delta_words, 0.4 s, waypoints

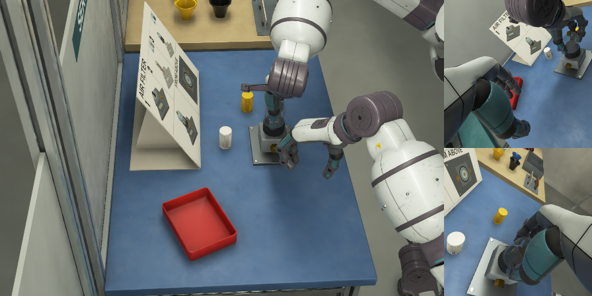R 152 1156 1270, 0 100 0, 7 0 100, 46, tips 22 25 153, 30 91 155, 5 91 154. L 209 1041 976, 0 100 0, 88 -1 -47, 60, tips 21 -17 153, 30 -98 155, 6 -98 154. Camera 2126, 1 71 70, 100 -1 0

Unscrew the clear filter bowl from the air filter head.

R right 1 near 3 ccw 53 close 15t504535490i499475494m501486496 L left 1 tipaway 0 open 1t499500500i500500500m500500500
